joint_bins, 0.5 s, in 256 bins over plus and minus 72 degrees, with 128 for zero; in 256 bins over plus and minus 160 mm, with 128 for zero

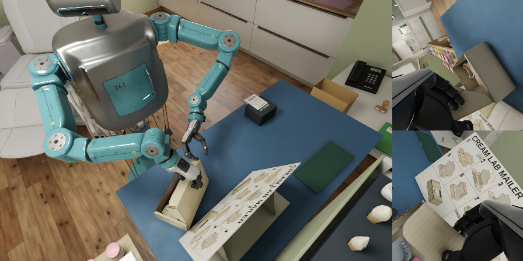R joints 75 18 -73 75 57 -68 27, 577 -49 178, -9 -5 -99, 88 47 -10, 28, tips 16 25 124, 22 68 125, 4 69 125. L joints 83 40 -119 113 -27 -32 24, 505 65 142, 93 -10 -35, 16 97 16, 29, tips 15 -25 124, 21 -69 126, 5 -69 125. Torso joints 421. Base. Camera 902 -220 898, -52 36 -77, 62 78 -6

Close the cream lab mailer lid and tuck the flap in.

128 128 128 128 128 128 128 73 127 125 129 128 131 129 128 129 129 127 122 129 125 132 126 127 78 128 128 128 128 128 128 127 128 128 128 128 128 128
